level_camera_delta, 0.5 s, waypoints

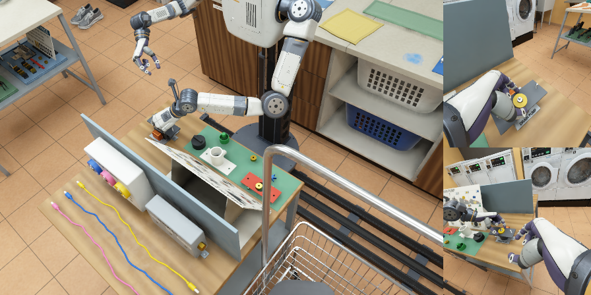R -377 959 1177, 56 67 -49, -66 0 -75, 21, tips 15 22 124, 15 72 125, 6 43 75, -10 40 67, -21 39 60. L -343 1075 972, -23 87 45, 87 -2 49, 26, tips 15 -16 125, 15 -71 126, 6 -44 68, -10 -41 60, -21 -41 55. Base. Camera 1146, -7 79 61, 100 8 0

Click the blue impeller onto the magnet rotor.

R500500500500500500501t500500500i500500500m500500500r500500500l501500500 L501480500500500500502t500499499i500495499m500500506r500501505l500500503 B500500500
